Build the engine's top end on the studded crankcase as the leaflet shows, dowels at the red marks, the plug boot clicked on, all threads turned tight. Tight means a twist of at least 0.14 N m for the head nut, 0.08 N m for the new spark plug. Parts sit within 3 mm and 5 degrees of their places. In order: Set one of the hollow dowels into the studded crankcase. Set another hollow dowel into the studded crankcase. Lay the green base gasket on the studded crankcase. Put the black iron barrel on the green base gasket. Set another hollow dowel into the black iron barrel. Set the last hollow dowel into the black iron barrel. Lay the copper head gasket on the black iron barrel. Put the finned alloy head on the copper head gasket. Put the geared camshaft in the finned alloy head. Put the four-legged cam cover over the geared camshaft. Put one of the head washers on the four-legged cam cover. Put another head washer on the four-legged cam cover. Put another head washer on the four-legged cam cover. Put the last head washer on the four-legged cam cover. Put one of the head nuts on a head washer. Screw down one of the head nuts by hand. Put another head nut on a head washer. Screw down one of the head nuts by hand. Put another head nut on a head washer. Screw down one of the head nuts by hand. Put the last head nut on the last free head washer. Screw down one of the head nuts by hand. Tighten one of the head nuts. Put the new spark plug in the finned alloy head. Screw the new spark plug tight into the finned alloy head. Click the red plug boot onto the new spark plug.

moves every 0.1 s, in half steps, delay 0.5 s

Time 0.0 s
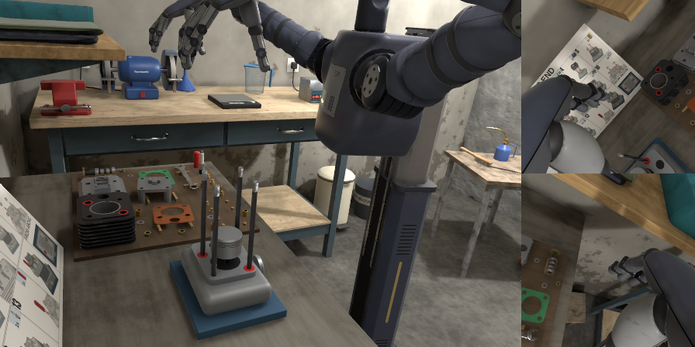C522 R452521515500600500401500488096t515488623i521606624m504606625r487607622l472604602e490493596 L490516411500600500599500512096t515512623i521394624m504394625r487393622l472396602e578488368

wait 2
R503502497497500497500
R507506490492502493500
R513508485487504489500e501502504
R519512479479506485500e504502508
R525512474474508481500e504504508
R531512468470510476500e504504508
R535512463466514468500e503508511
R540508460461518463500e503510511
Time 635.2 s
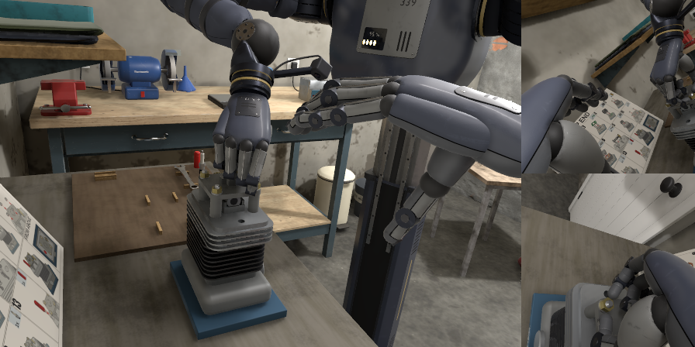C522 R502557385500600500495500400007t517531607i518563608m506543574r490540566l478539559e454482468 L524529333449576540560565453096t515512623i521394624m504393625r487393621l472397603e613525355

Rt500503500i500495500m500501500r500499500l501500500
Ri500499501m500500501r500500501
Rt500501500i500498499m500500501r500500501
Rt501509494i502490494m500500497r500501498l500500498
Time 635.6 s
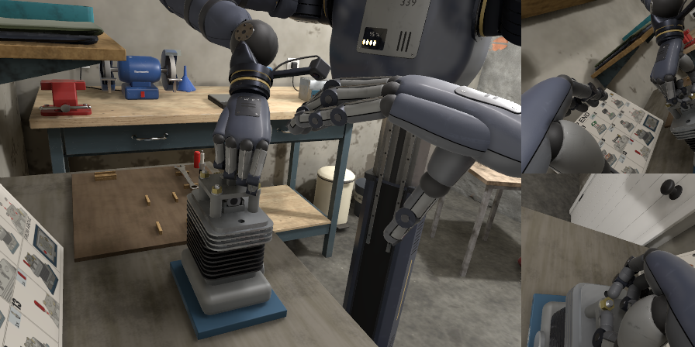C522 R502557385500600500495500400005t517534607i518564608m506543574r490540566l478539559e454483469 L524529334449576540560565453096t515512623i521394624m504393625r487393621l472397603e613525355

Rt502516490i503484490m500500497r500500497
R500500500t503516490i504483489m500500497r500500497l500500497
R502500501500502500500t502518490i503482489m500500497r500500497
R502500501500508500500m500500497r500500497l501501498
R499500502500516500500m500500497r500500497l501501498
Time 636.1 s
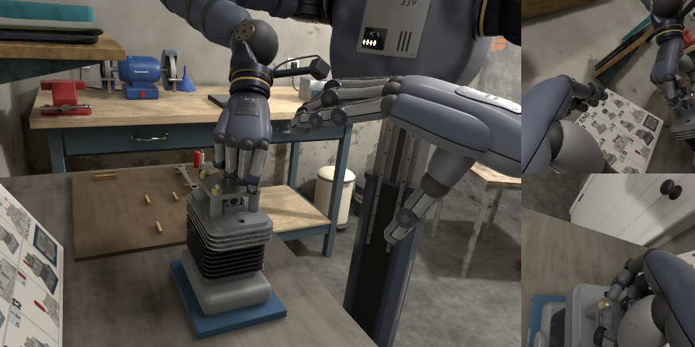C522 R503557385500600500495500400001t517536606i518561607m507543574r490540566l479539559e454483469 L524529334449576540560565453096t515512623i521394624m504393625r487393621l472397603e613525355

R497502503502528501500t503518489m500500497r500500497l500501498e507502485
R495502503502538501500
R494502505500544500500i503481488m500500497r500501497l500500498
R494502505500544500500
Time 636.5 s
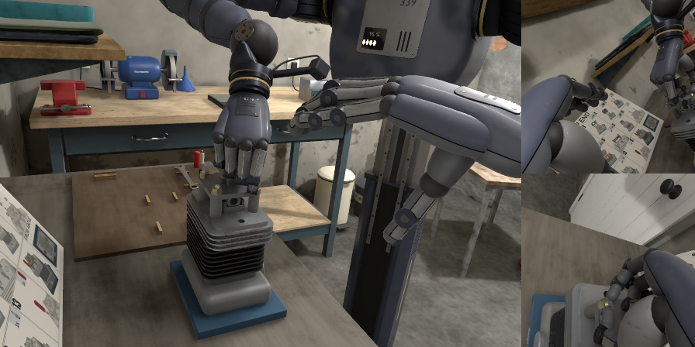C522 R502557385500600500495500400000t517536605i519560607m507544570r490540562l479539556e454483469 L523529333449576540560565453096t515512623i521394624m504393625r487393621l472397603e613525355

R495502503500534500500m500501497l500501498
R497502503500524500500
Rt504518488r499501499
hold
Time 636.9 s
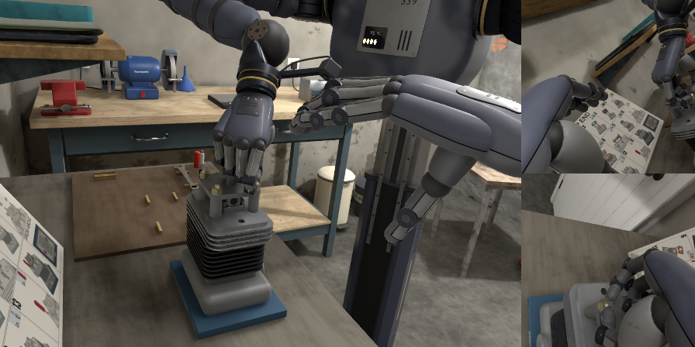C522 R502557385500600500479500402000t517537605i519560607m507544567r490540559l479541554e455484466 L524529333449576540560565453096t515512623i521394624m504393625r487393621l472397603e613525355

hold
Rt502510495i502490495
Rt501500500i500499500r501500500
Rt500498500i500501500
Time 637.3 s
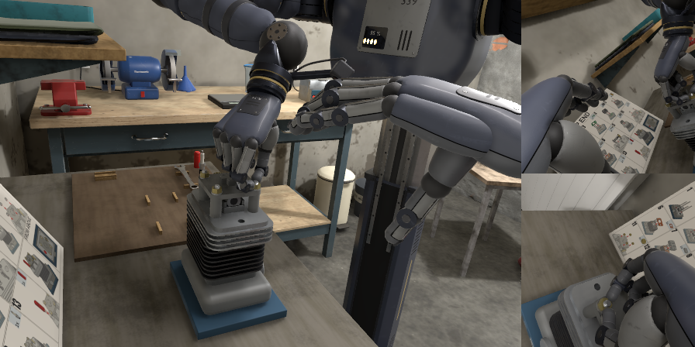C522 R502557386501600499452500412001t516536606i518560608m507544563r490541557l478541552e457486462 L524529333449576540560565453096t515512623i521394624m504393625r487393621l472397603e613525355

Rt500496501i499503500
Rt499495501i499505500
Rt500495500m500500501r500499501l500500501
Rm500499505r500498503l500500503
Rt501497500m500499506r500498503
Rm500500506r499500505l501498505
Rm500500506r499500504l500499503
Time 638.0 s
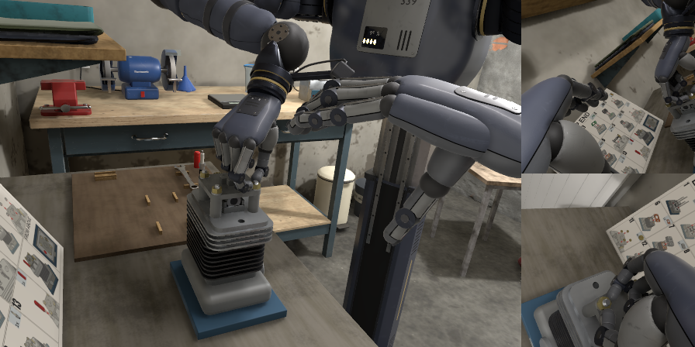C522 R502557386501600500451500413003t517535606i518561608m507545563r491542556l478542551e457486462 L523529334449576540560565453096t515512623i521394624m504393625r487393621l472397603e613525355

hold
Rm500500503r500500502l500500502
Rr500500502
Rr500500502
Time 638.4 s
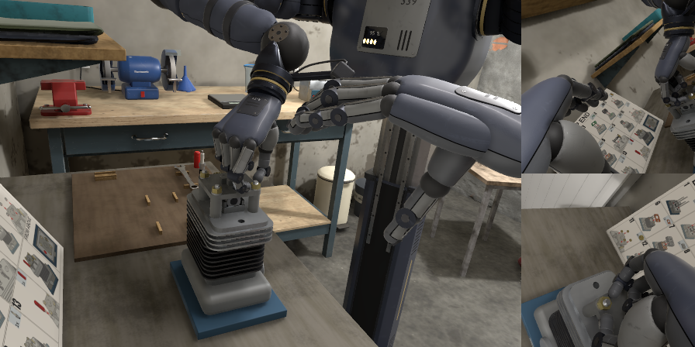C522 R502557386501600500451500413009t517530606i518565608m507544567r491540559l478542554e457486462 L524529333449576540560565453096t515512623i521394624m504393625r487393621l472397603e613525355

Rm500500501r500500502l500499501
hold
hold
R500500500l501500501
hold
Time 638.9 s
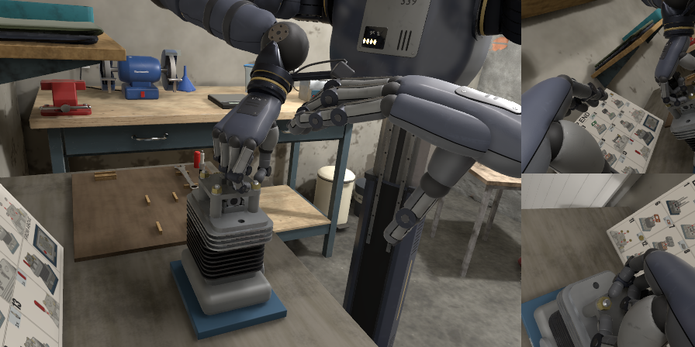C522 R502557386501600500451500413011t517529607i518565608m507544573r490540564l478540558e457486462 L524529333449576540560565453096t515512623i521394624m504393625r487393621l472397603e613525355

hold
hold
hold
hold
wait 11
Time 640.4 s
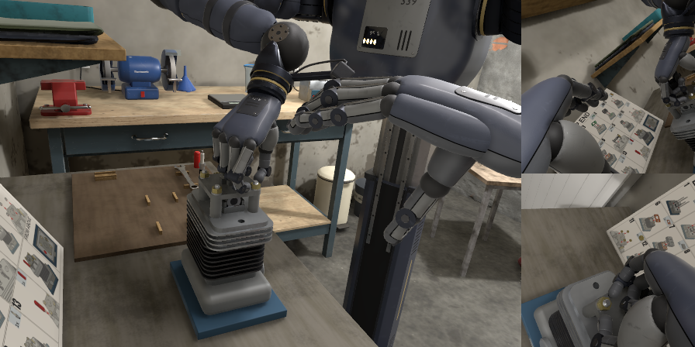C522 R502557386501600500451500413011t517529607i518565608m507544574r490540566l479539560e457486462 L524529333449576540560565453096t515512623i521394624m504393625r487393621l472397603e613525355

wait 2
R499484502500498500500
R497468501500492500500e498474508
R491462501500480500500e492466520
R486466504500466500500
R476472509500452500500
R467480513500444500500t500499500i500501500
R460490515500442500500
R457498516501440498500
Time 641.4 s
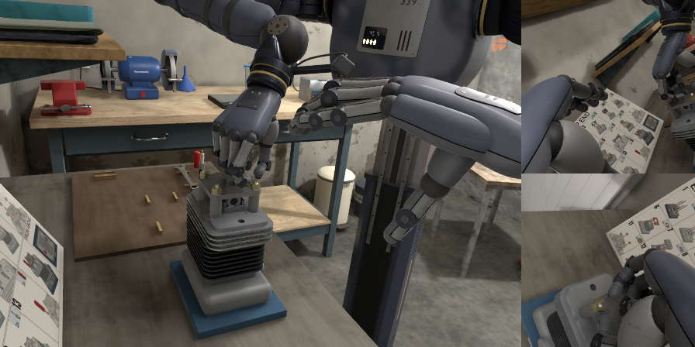C522 R502554386500600500453500412011t517529607i518565608m507544574r490540566l479539560e457484463 L524529333449576540560565453096t515512623i521394624m504393625r487393621l472397603e613525355

R458502512500442500500
R463504510500446500500
R470512509500446500500
R477520507498444499500
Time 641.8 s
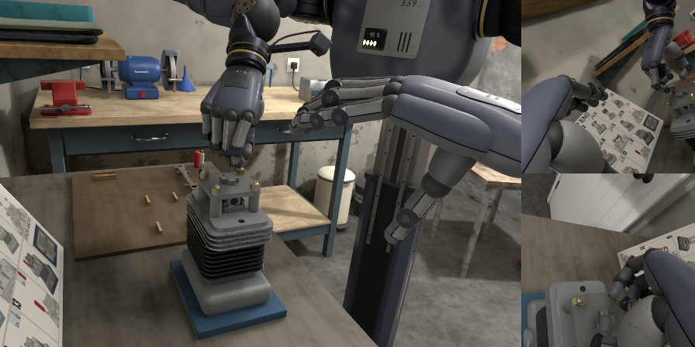C522 R497548388500600500484500401011t517529607i518565608m507544574r490540566l479539560e452479474 L524529333449576540560565453096t515512623i521394624m504393625r487393621l472397603e613525355

R483524507500448500500
R488526505500456500500
R495528503500472500500e501524490
R497528501500486500500
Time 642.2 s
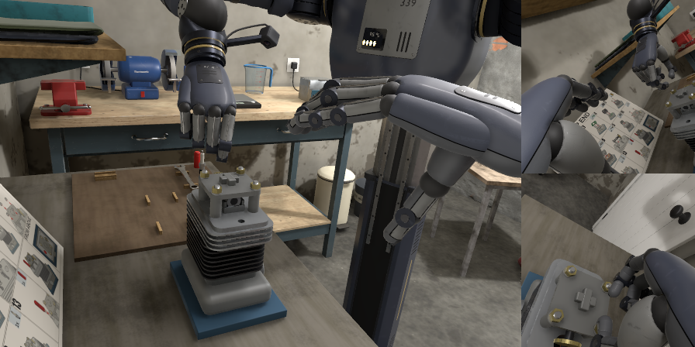C522 R488548391500600501527501404012t517528607i518566608m507544574r490540566l479539560e449477483 L524529334449576540560565453096t515512623i521394624m504393625r487393621l472397603e613525355

R500518500
R502508501
hold
hold
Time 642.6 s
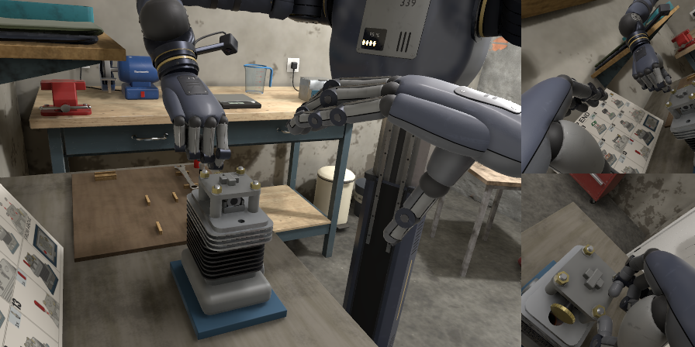C522 R484552392500600500557500418012t517528607i518566608m507544574r490540566l479539560e449486484 L523529334449576540560565453096t515512623i521394624m504393625r487393621l472397603e613525355

hold
Ri500499500
Rt500501500
Ri500499500
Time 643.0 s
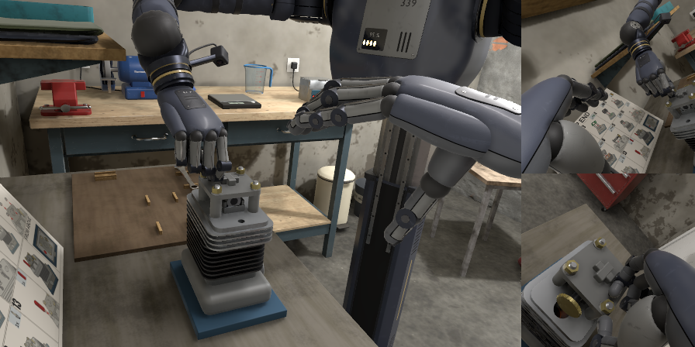C522 R484557392500600500565500424012t517528607i518566608m507544574r490540566l479539560e449488483 L524529333449576540560565453096t515512623i521394624m504393625r487393621l472397603e613525355

R499500502500502500500i500499500
hold
R500500500t500504500i500495500
hold
Rt500504500i500495500
Ri500495500
Rt500502500i500499500
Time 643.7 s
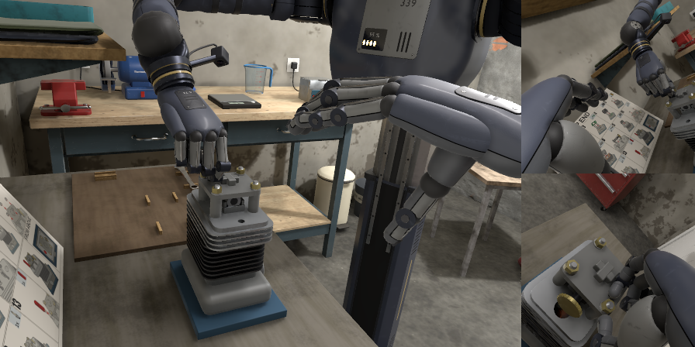C522 R484557392500600500564500423011t517529607i517565608m507544574r490540566l479539560e449488483 L524529333449576540560565453096t515512623i521394624m504393625r487393621l472397603e613525355

Rt500502500
Rt500501499i500498499
Rt501506496i502490495m500500498r500501498l500500498
Rt502514491i503483490m500500497r500500497
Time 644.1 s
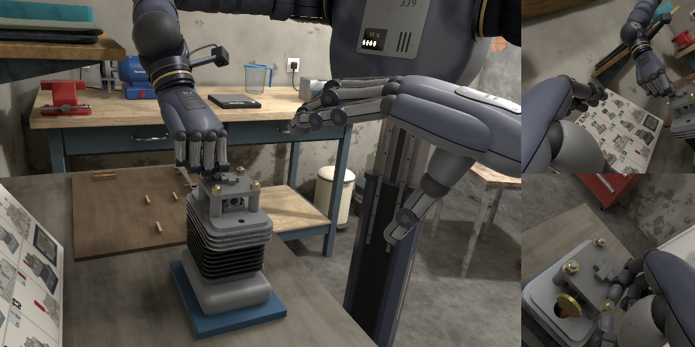C522 R484557392500600500564500423005t517532607i518561608m507544574r490540566l479539560e449488483 L524529333449576540560565453096t515512623i521394624m504393625r487393621l472397603e613525355

Rt503518489i505480487m500500497r500500497l500500497
R501500503500502500500m500500497r500500497
R499500504500510500500i503480487m500500497r500500497l501501498
R497498501499520502500t503515492i504483490m500500497r500500497l501501498
R496498501497530501500t502513493i503485491m500500497r500500497l501501498
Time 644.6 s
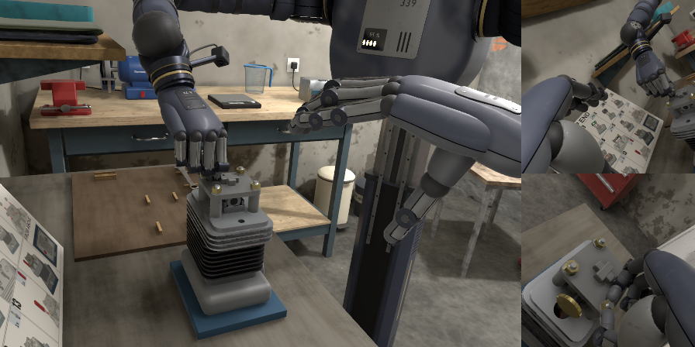C522 R484557392500600500564500423001t517535606i518559608m507544573r490540565l479540559e449488483 L524529333449576540560565453096t515512623i521394624m504393625r487393621l472397603e613525355

R496500501498540499500t503512493i503486491m500500497l500500498
R494500500498544499500t503511494i503487492m500500497r500501497l500500498
R494500500497542501500t502510495i502488493m500500497l500500498e502466501
R493500502499532502500l500500498
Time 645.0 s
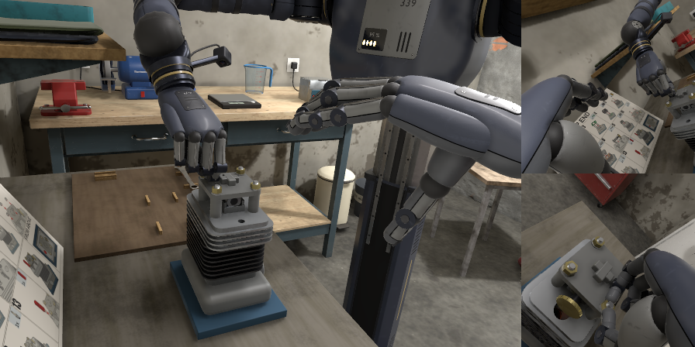C522 R484557392500600501560500420000t517536605i519557608m507544569r490540561l479540556e449487483 L524529333449576540560565453096t515512623i521394624m504393625r487393621l472397603e613525355

R494500500499520502500t503510496m500501498r500501499l500501498
R494500500499510502500t503509496i502489494
Rr499501499l500501499
Rr499501499
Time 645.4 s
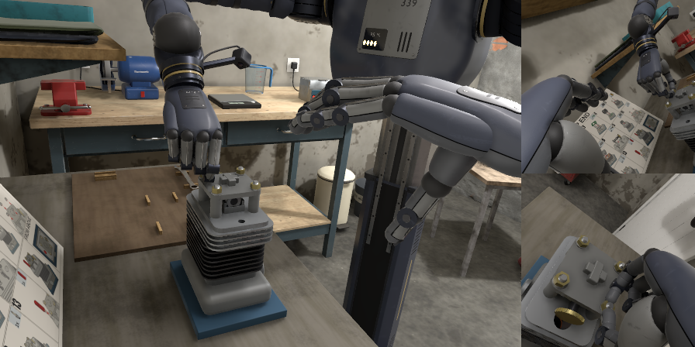C522 R484557392501600501535500406000t517536605i518557608m507544565r490541558l479540553e449482484 L524529334449576540560565453096t515512623i521394624m504393625r487393621l472397603e613525355

Rt501509496
R499502504500502500500t501508496i497490493
R499502504500510500500r500501500
R499502504500518500500
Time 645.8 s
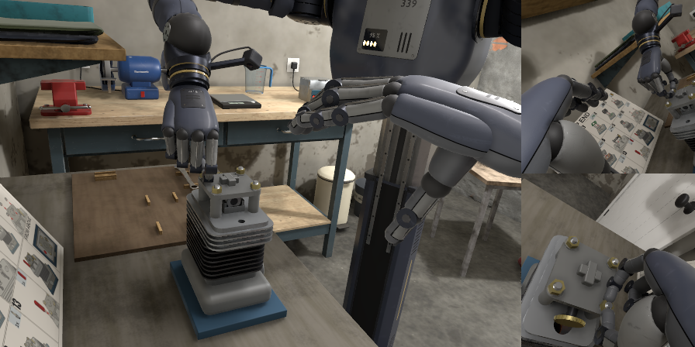C522 R483557392500600500523500403000t517536606i521557608m507545563r490542557l478541551e449479484 L524529333449576540560565453096t515512623i521394624m504393625r487393621l472397603e613525355

R494502505500530500500t502509496
R494502505499542502500
R494500505499546504500e499510497
R494500505499544504500t503510496i501488493
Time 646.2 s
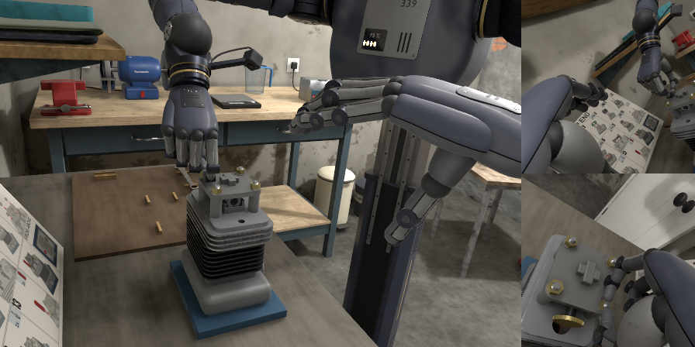C522 R483557392500600500521500402001t518535606i521557609m507545563r490543556l478542551e449479484 L524529333449576540560565453096t515512623i521394624m504393625r487393621l472397603e613525355

R495500503499534504500t503510495
R495500503501522504500
hold
R493500502501504504500
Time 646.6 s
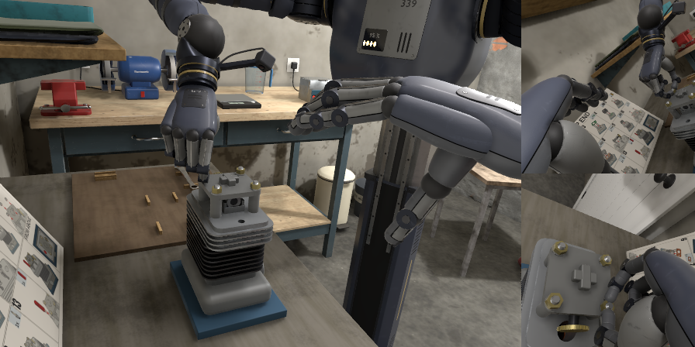C522 R484557392501600500497500400001t517535606i520558608m507545563r490543556l478542551e449481485 L524529333449576540560565453096t515512623i521394624m504393625r487393621l472397603e613525355

hold
hold
R492500504501510504500t504509496
R494500505501520504500
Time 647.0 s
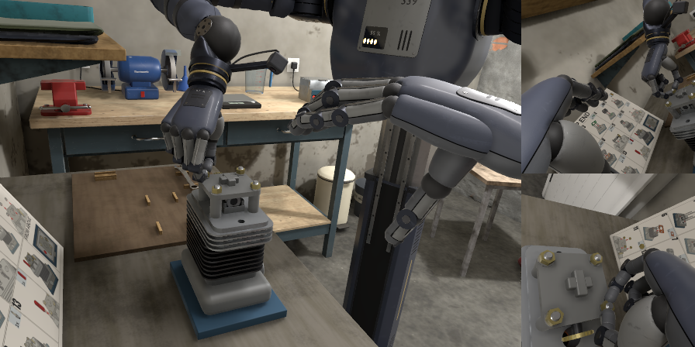C522 R484557392502600500477500403001t517535606i519558608m507545563r490543556l478542551e449483483 L524529333449576540560565453096t515512623i521394624m504393625r487393621l472397603e613525355

R494500505501530504500
R494500505501540503500
R494500506501546503500e510506469
R496500507503546505500e512504462
R496500507503536505500e510504468
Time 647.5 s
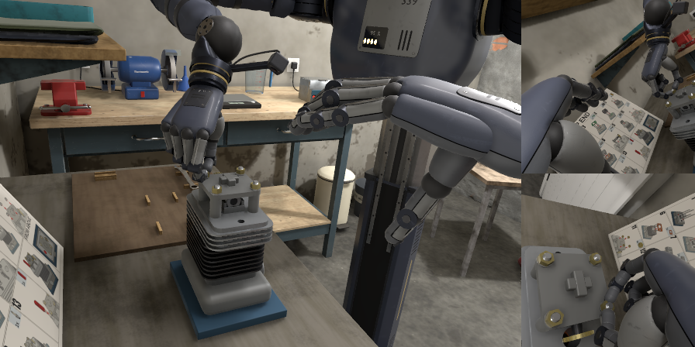C522 R484557392502600500474500403001t517535606i519558609m507545563r490543556l478542551e449483483 L524529333449576540560565453096t515512623i521394624m504393625r487393621l472397603e613525355

R496500505503524503500e507502477
R494500505503514503500
R494500505503506505500
hold
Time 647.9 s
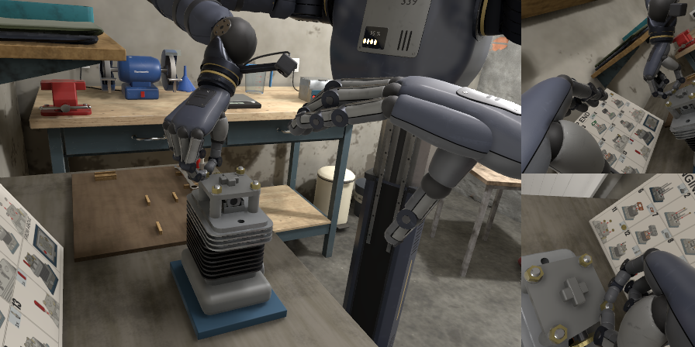C522 R484557393502600499450500413001t517535606i520557609m507545563r490543556l478542551e450486479 L524529333449576540560565453096t515512623i521394624m504393625r487393621l472397603e613525355

hold
R496500507503510503500t504509497i501489493
R496500507503520503500
R496500507505530504500
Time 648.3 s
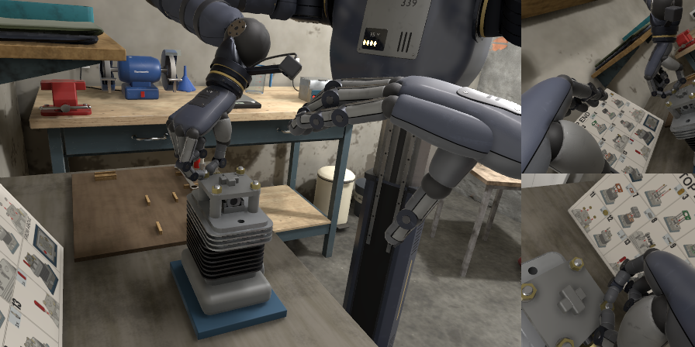C522 R484557393502600499435500424001t517535606i520557609m507545563r490543556l478542551e451487475 L524529333449576540560565453096t515512623i521394624m504393625r487393621l472397603e613525355

R498500508505540504500e517504459
R498500508503546503500e521502454
R498500508503544503500
R498500508503534503500
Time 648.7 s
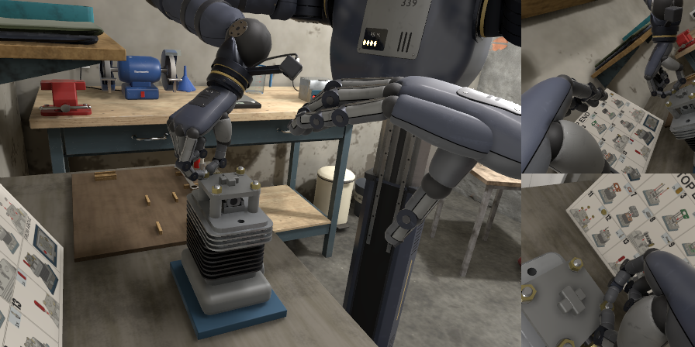C522 R484557393502600498434500425001t518535606i520557609m507545563r490543556l478542551e451487474 L524529333449576540560565453096t515512623i521394624m504393625r487393621l472397603e613525355

R498500506503524503500
R498500508503514503500
hold
hold
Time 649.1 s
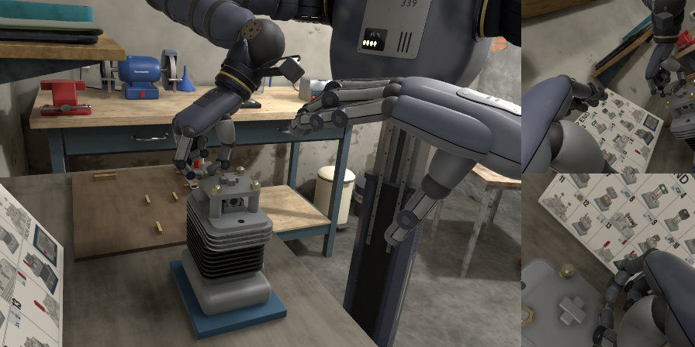C522 R484557393502600498416501446001t518535606i520557609m507545563r490543556l478542551e454488468 L524529333449576540560565453096t515512623i521394624m504393625r487393621l472397603e613525355

hold
R498500508504518501500
R498500508504534501500
R500500508504540501500
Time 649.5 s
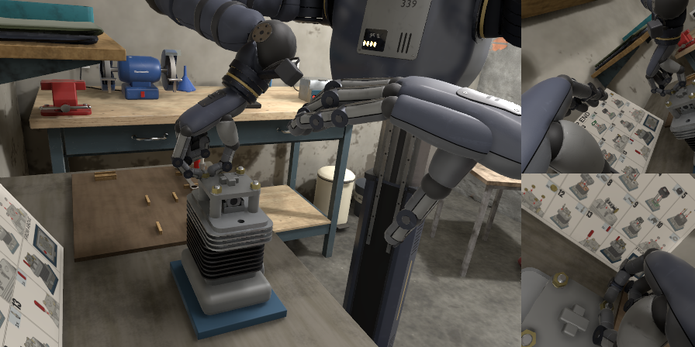C522 R484557393501600498407500462001t518535606i520557609m507545563r490543556l478542551e456489464 L524529333449576540560565453096t515512623i521394624m504393625r487393621l472397603e613525355

R500500506504538501500t503508497i501490493
R500500508504524501500
hold
R498500506
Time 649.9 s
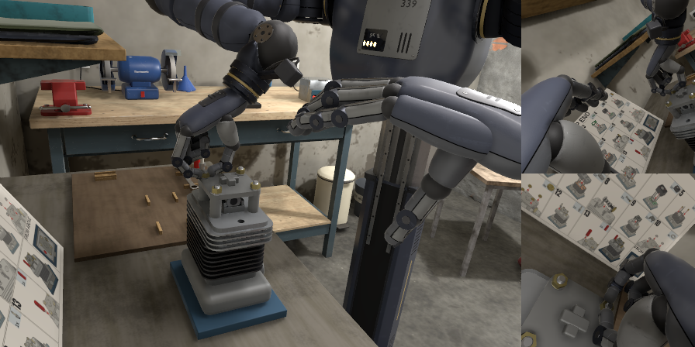C522 R484557393501600498406500467001t518535606i520557609m507545563r490543556l478542551e457490463 L524529333449576540560565453096t515512623i521394624m504393625r487393621l472397603e613525355

R498500506504502499500
hold
hold
hold
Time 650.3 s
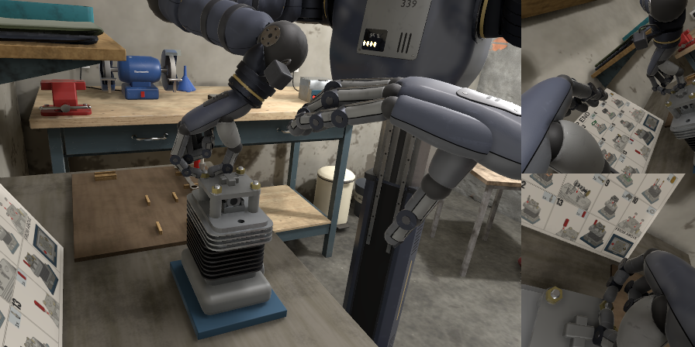C522 R484557393500600498400500490001t518535606i521557609m507545563r490543556l478542551e459492458 L524529333449576540560565453096t515512623i521394624m504393625r487393621l472397603e613525355

hold
Rt502505498i499493495
Rt501501500i500498499
Rt500499500i500501500
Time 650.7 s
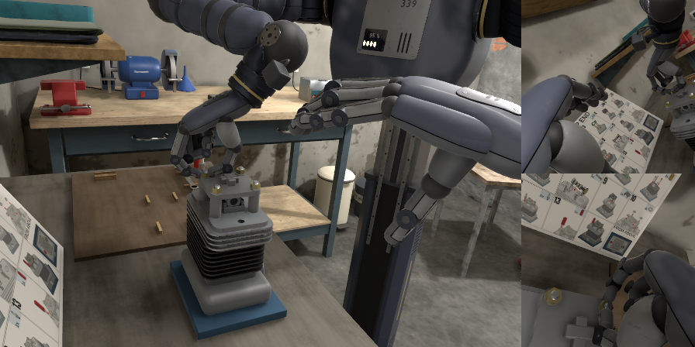C522 R484557393500600499400500491001t519535607i521557609m507545563r490543556l478542551e460493458 L524529333449576540560565453096t515512623i521394624m504393625r487393621l472397603e613525355

Rt500497500i500503500
Rt500496501i500504500
Rt500494500i500508500m500500501r500499501l500500501
Rt500492501i499511500m500499505r500498503l500498504
Rt500493501i497511500m500498507r500497505l500499503
Rt500495500i495510500m500499507r500499506l501498505
Ri494510500m499500506r500499504l501500503
Rr500500504l500500503
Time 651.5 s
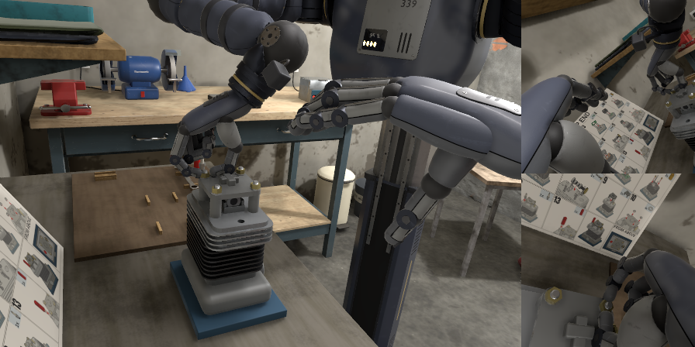C522 R484557393501600499400500491005t518532607i522558608m507545563r490543556l478542551e460493458 L524529333449576540560565453096t515512623i521394624m504393625r487393621l472397603e613525355

Rt501499500i494510501r500500502l500500502
Ri494510501m500500501r500500502
Ri493511501r500500502l501500501
R487496507t502500500l501500501
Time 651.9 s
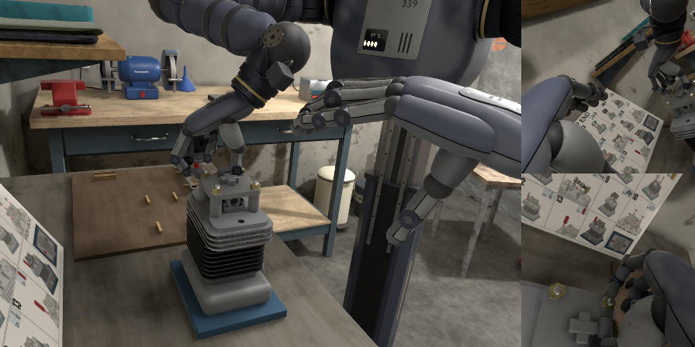C522 R485557393501600498400501491013t516525607i521562607m507543571r490540562l478540556e460493458 L524529333449576540560565453096t515512623i521394624m504393625r487393621l472397603e613525355

Ri492511502
Ri492511502l500499501
hold
Ri491512502
Rt503499501
